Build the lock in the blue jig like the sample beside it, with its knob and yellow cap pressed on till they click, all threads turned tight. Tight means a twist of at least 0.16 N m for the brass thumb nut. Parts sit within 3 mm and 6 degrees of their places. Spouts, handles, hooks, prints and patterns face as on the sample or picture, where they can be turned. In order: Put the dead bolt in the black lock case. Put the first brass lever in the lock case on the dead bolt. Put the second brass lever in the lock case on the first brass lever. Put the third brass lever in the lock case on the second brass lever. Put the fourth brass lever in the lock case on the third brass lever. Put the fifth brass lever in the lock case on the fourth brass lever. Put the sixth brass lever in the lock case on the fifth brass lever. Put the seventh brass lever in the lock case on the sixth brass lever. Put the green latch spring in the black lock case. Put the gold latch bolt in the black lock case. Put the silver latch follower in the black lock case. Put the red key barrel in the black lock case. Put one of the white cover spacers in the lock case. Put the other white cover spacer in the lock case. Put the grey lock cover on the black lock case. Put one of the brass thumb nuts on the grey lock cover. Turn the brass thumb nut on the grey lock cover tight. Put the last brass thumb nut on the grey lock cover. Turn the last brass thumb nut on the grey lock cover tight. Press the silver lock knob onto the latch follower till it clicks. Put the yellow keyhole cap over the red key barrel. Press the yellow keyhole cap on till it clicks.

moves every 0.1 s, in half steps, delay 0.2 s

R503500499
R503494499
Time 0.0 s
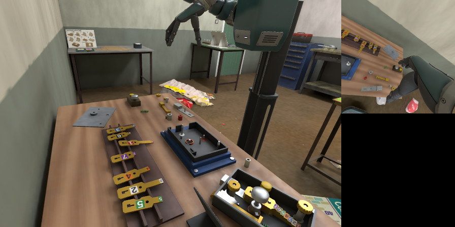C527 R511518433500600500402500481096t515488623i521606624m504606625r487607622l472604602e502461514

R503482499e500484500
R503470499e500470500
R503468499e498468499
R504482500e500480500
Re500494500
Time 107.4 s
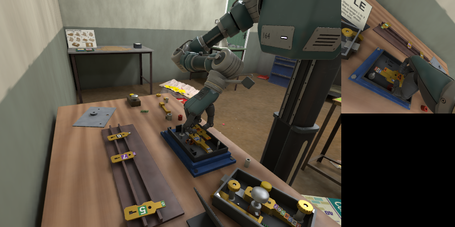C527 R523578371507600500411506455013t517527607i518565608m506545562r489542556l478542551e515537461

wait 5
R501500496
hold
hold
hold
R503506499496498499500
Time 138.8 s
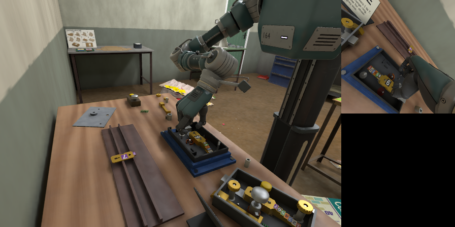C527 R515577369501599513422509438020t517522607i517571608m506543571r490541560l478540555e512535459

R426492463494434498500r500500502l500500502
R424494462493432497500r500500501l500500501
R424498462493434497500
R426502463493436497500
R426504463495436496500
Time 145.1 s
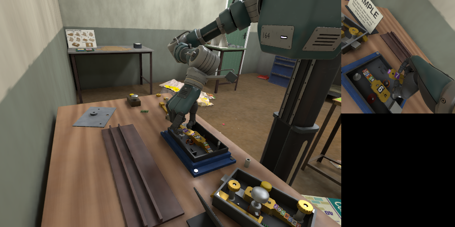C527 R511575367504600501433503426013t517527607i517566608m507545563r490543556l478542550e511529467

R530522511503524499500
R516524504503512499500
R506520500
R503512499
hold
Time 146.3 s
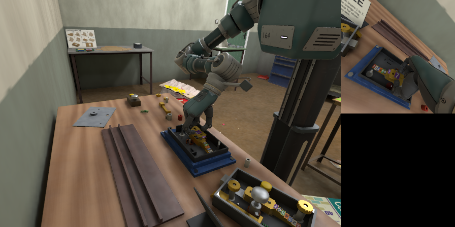C527 R522580372506600499412505453013t517527607i517566608m507545563r490543556l478542550e518540464

R503508499
R503506499
R503504499
hold
hold
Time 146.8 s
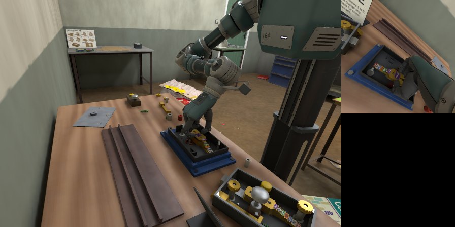C527 R522583373506600499412505453013t517527607i517566608m507545563r490543556l478542550e519540465

hold
hold
R503500499501500503500
hold
R503502499502498501500
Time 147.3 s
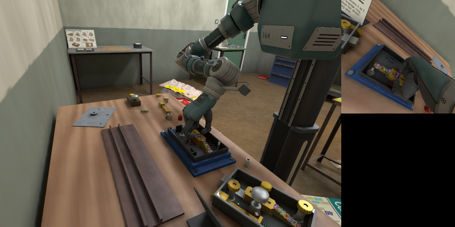C527 R522583373506600499412505453013t517527607i517566608m507545563r490543556l478542550e519540466

R503502499502498501500
hold
hold
hold
hold
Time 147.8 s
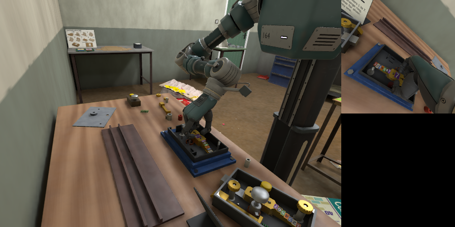C527 R522583373505600500412504452013t517527607i517566608m507545563r490543556l478542550e519540465

hold
Rt500503499i501496499
Rt499500500i500499500
Rt500499500i500501500
Rt500498500i500502500
Rt500497500i500503500
Rt500497500
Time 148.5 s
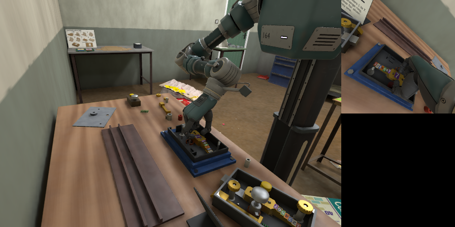C527 R523583373505600500412504452014t517527607i517566608m507545563r490543556l478542550e519540465

Rt500497500
hold
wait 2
R503486499
R503470499t499499500
R501454496t500501500i500501499m500499503r500499502l500499501
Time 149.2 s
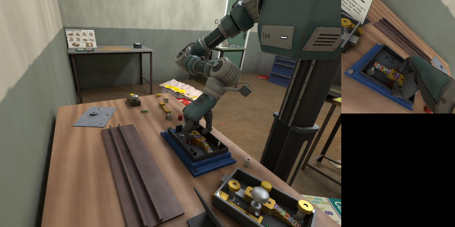C527 R522583373505600500412504452019t517523606i517569608m507545563r490543556l478542550e519540465

R501450496m500499507r500500504l501498505
R503460499m500498507r500499504l500499504
R503472499m500499507r500498507l501498504
Rm500500505r500498505l500499504
Rr500500503l501499504
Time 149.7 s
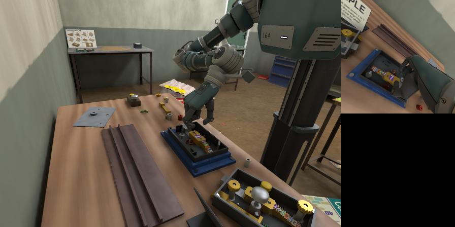C527 R523573373505600500412504452017t517524606i517570607m507543570r490543560l478540554e516538463

Rr500500502l500501503
Rl501500502
Rl500500501
Rt500500501i499501502
Rt501495509i498508511
Rt502482516i497522517
Rt499471516i499529514m500500501r500500501
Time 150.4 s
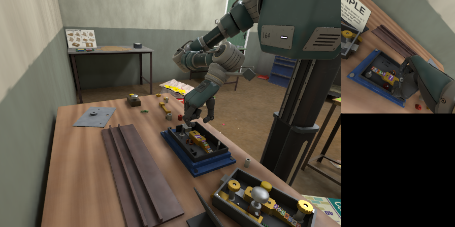C527 R523572373505600500412504452018t517524607i517570608m507544574r490541565l479539559e516538463

Rt498470508i500523506r500499501
Rt498481501i501513500
Rt498491499i500506499
hold
Rt499498500
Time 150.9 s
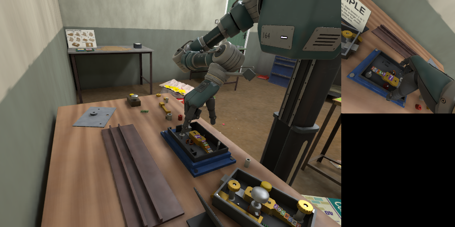C527 R523572373505600500412504452068t516490623i515603624m506543575r490540566l478539559e516538463

hold
R501488498t500505501i500495501e490490498
R501470498t500511501i500489501
R495462507500502500500t500514502i500488501
R484470520500506500500t500512501
R465484540502510501500i500492499
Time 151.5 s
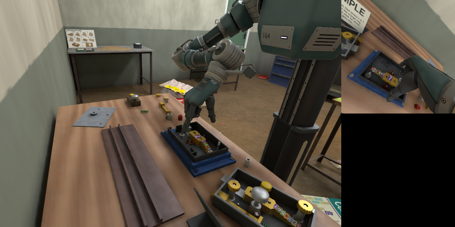C527 R522571373505600500412504452067t515490623i515600625m506543575r490540566l478539559e514536462

R445496558501514503500i500490500
R433504575501516503500t500501498i500489500e516460592
R425506583501520503500t500507499i500495500e522454599
R422506586500520504500t500510500i500496500e530452595
R423510584500520504500t500502500e535454588
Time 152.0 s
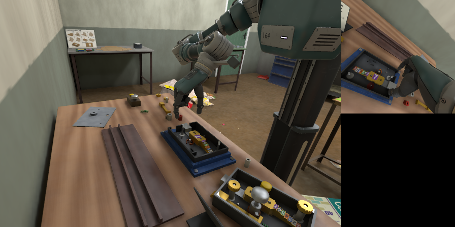C527 R512566384504600500408504460044t515504625i515582626m506543575r490540566l478539559e515530475

R423514584501520503500t500502500i501493499m500500499r500500499e536456578
R422518586501522503500i500499500m499500500r500501500e536458567
R422522586501522503500t500503500r500501500
R425524585501520503500t500504500r500500501
R429524580501518503500t500503500i500497500r500499500
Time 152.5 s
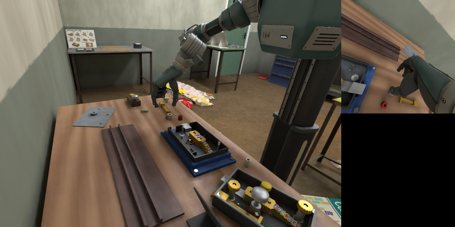C527 R492569406502600500403502477033t515511625i515575625m506544574r490540566l478539559e523519495

R434522571500518504500t500507499i500492499m501500497r500500498l501501498
R449526555500514504500t500501500i500501500m501500500r499500500l501500500
R469536535501508503500r500500501
R487538517r500500501
R497530503500502500500l500500501
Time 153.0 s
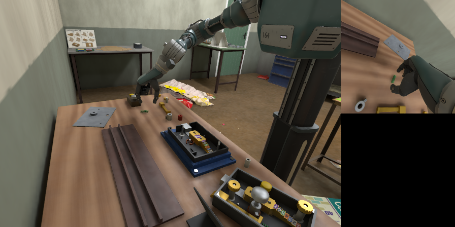C527 R474576425500600500400500492026t515517624i515573625m506543573r490540565l479539558e530514504

R501516498
hold
hold
R503500499
hold
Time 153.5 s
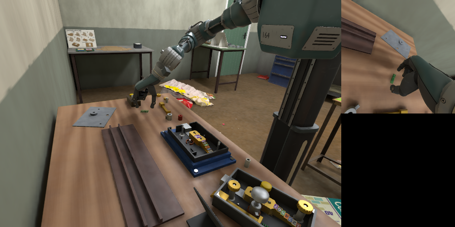C527 R472582427500600500400500494031t515515625i515578626m507543574r490540566l479539560e531516504

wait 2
R503512499
R503524499e499504497
R504528500e499504497
R503518499
hold
R503502497
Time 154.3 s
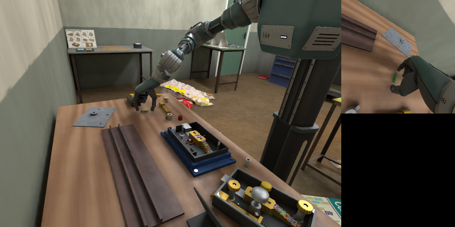C527 R472586428500600500400500494031t515515625i515578626m507543574r490540566l479539560e531516503

hold
R503500499
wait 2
Rt500506500i500495500
hold
Ri500495500
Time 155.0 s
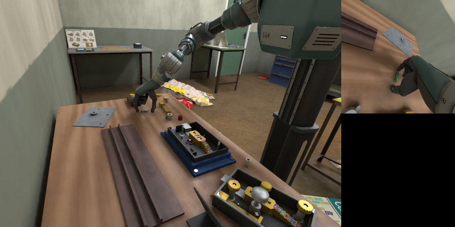C527 R472587428499600500400499494031t515515625i515578626m507543574r490540566l479539560e531517503

Rt500505500i500494500
Rt500505500i500494500
Ri500494500
Rt500505500i500493500
Rt500503499i501495499
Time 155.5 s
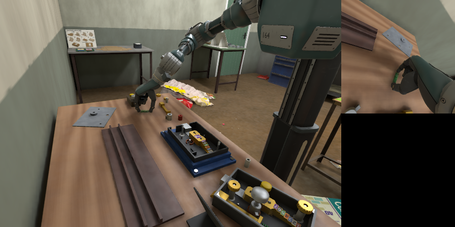C527 R472587428499600500400499494021t515522625i515573626m507543574r490540566l479539560e531517503

Rt500507498i501491498m500500497r500500497l500500498
Rl501500497
Rt500509498i501491498m500500497r500500497
Rm500500497r500500497l501501497
Rm500500497r500500497
Rm500500497l500500498
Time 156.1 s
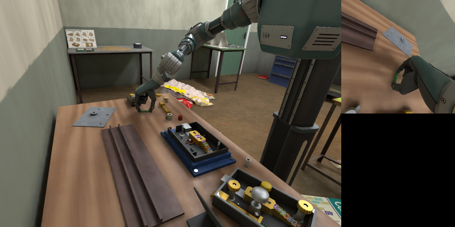C527 R472587428499600500400499494018t515524624i515570626m507543571r490540563l479539557e531517503

Rm500500497r500500497l500500498
R503498499
R503482497t501509499m500500497r500501498l500501498
R504464495500498500500
R508456486499490502500
R517464472501478503500m500501499r499501499l500501499
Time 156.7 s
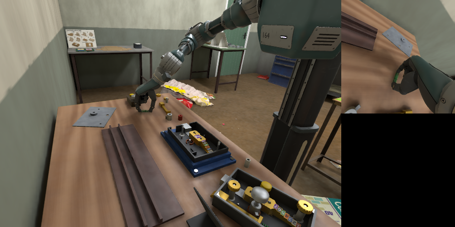C527 R472586428500600500400500494018t515524624i515570625m507544566r490540559l479540553e531517503

R531474454500462504500
R543482439498450506500
R549484429497442507500
R551482423497438507500
R552482421495434507500e485488494
